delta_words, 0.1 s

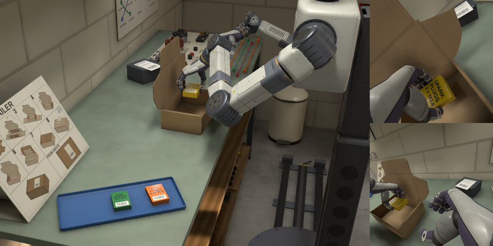R 166 681 1904, -20 63 -75, -98 -14 15, 52, tips 15 14 124, 21 80 125, 4 80 126, -12 81 121, -27 83 109. L 39 749 1694, 0 100 -1, 95 0 -31, 53, tips 16 -12 124, 21 -80 125, 4 -80 126, -13 -79 122, -27 -77 109. Base. Camera 1704, 1 47 88, 100 -1 0

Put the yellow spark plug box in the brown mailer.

R near 1 open 1t500500500i500500500m500500499r500500500l500500500 L right 5 down 54 away 15 tipaway 0 close 15t500482498i500511499m500506499r500502500l499501500 B500500500
